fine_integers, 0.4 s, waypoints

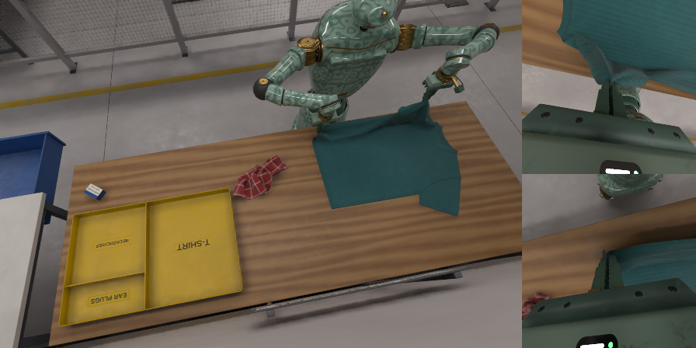R 427 -228 73, -11 1 -99, 0 100 1, 4. L 438 246 204, 0 0 -100, 1 -100 0, 3. Base. Camera 1112 -614 1137, -42 5 -91, 17 98 -3
42732,-22766,7336,61,-30361,-112,357,43824,24625,20426,31380,111,-71,338,0,0,0

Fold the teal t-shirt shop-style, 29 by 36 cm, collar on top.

45774,-22793,7336,35,-30332,-8,0,46866,24598,20426,31378,171,-28,0,-2828,1,11
